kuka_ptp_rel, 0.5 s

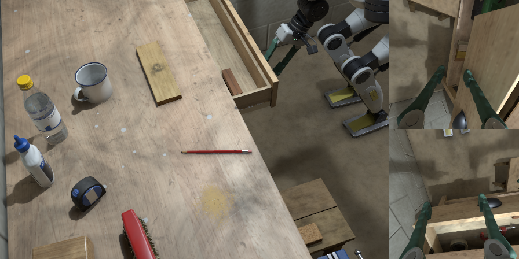R joints 158 17 -100 101 -84 25 172, 580 -115 863, 0 0 -100, 0 100 0, 124. L joints 150 29 -116 125 -69 -25 93, 622 197 729, 49 0 -87, 87 0 49, 51. Torso joints 190. Camera 1075 1090 1731, -11 -59 -80, -95 30 -9

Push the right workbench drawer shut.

R: PTP_REL {A1 -0.63, A2 -0.01, A3 -0.29, A4 0.00, A5 0.35, A6 -0.46, A7 0.03}
L: PTP_REL {A1 -5.45, A2 -0.57, A3 -2.52, A4 -10.29, A5 9.37, A6 -15.53, A7 -11.95}
L: GRIP(52.4)
SET_torso({t1 4.2})
